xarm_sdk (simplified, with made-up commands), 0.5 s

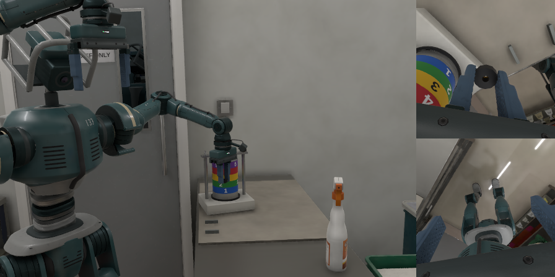R 408 -84 572, 0 0 -100, 0 -100 0, 110. L 234 557 168, 0 0 -100, -4 -100 0, 26. Base. Camera 1139 -602 601, -63 75 -18, 77 64 -3
right.set_servo_cartesian([408.4, -83.8, 571.8, -180.0, 0.0, -0.1])
right.set_gripper_position(850)
left.set_servo_cartesian([233.8, 556.7, 168.3, 179.9, -0.1, -2.4])
left.set_gripper_position(202)
base.move(0.0, 0.0, 0.0)

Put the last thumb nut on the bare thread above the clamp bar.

right.set_servo_cartesian([408.3, -83.7, 571.6, -180.0, 0.0, -0.1])
left.set_servo_cartesian([178.3, 570.5, 257.6, 179.9, -0.2, 17.6])
left.set_gripper_position(175)
